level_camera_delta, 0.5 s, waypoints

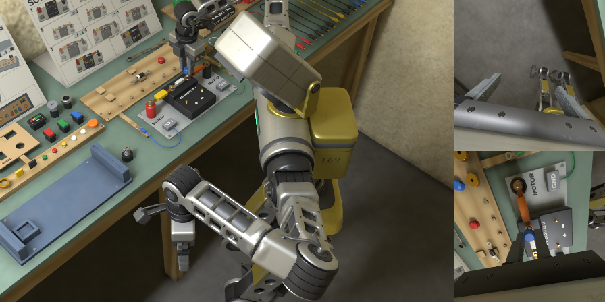R -75 1320 1446, 0 100 0, 74 0 -68, 22. L -50 1164 718, 0 100 0, -5 0 100, 110. Base. Camera 2279, 3 76 64, 100 -4 0

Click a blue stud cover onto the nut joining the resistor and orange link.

R500523501500500501478 L500500500 B499500500
